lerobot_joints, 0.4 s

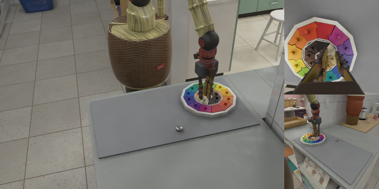R joints 6 25 33 89 0 33 4, 601 -56 71, 0 0 -100, -17 -98 0, 22. Torso joints 316. Base. Camera 1355 -892 922, -67 44 -60, 58 81 -6
{"j1.pos": 5.7, "j2.pos": 25.1, "j3.pos": 32.6, "j4.pos": 89.1, "j5.pos": 0.1, "j6.pos": 33.0, "j7.pos": 4.2, "grip.pos": 16, "t1.pos": 316.2, "forward.pos": 0.0, "left.pos": 0.0, "turn_left.pos": 0.0}

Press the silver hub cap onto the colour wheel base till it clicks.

{"j1.pos": 12.3, "j2.pos": 27.5, "j3.pos": 30.2, "j4.pos": 84.8, "j5.pos": 0.0, "j6.pos": 37.2, "j7.pos": 2.5, "grip.pos": 30, "t1.pos": 316.2, "forward.pos": 0.2, "left.pos": 0.0, "turn_left.pos": 0.0}
